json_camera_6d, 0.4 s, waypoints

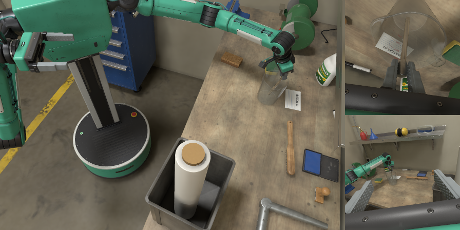R -298 -180 722, 99 -3 11, 9 81 -58, 110. L 510 -183 1181, 36 48 80, -14 -82 56, 17. Camera 1046, 0 -56 -83
{"right": {"position": [-0.298, -0.180, 0.722], "rotation": [0.070, -0.589, -0.805, 0.092, 0.807, -0.583], "gripper": 0.110}, "left": {"position": [0.510, -0.183, 1.181], "rotation": [-0.921, 0.315, 0.228, -0.142, -0.817, 0.559], "gripper": 0.017}}

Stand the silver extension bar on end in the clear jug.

{"right": {"position": [-0.298, -0.180, 0.722], "rotation": [0.068, -0.590, -0.805, 0.092, 0.807, -0.584], "gripper": 0.110}, "left": {"position": [0.510, -0.165, 1.209], "rotation": [-0.921, 0.316, 0.227, -0.142, -0.816, 0.560], "gripper": 0.001}}
